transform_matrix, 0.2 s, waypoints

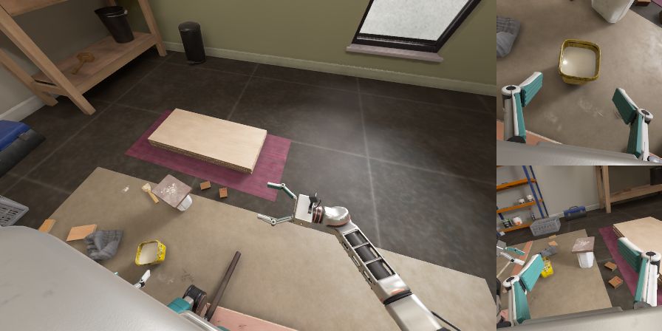R 607 67 424, -7 99 -11, 100 7 0, 125. L 166 484 196, 55 27 -79, 45 -89 0, 120. Head 23 56. Camera 352 28 1036, 51 22 -83, 39 -92 0
right matrix: -0.005 0.998 -0.066 0.607 0.109 0.066 0.992 0.067 0.994 -0.002 -0.109 0.424; gripper: 0.125
left matrix: 0.707 0.447 0.548 0.166 0.355 -0.895 0.272 0.484 0.612 0.002 -0.791 0.196; gripper: 0.120
head: 0.401 0.978

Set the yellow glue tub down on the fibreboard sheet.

done
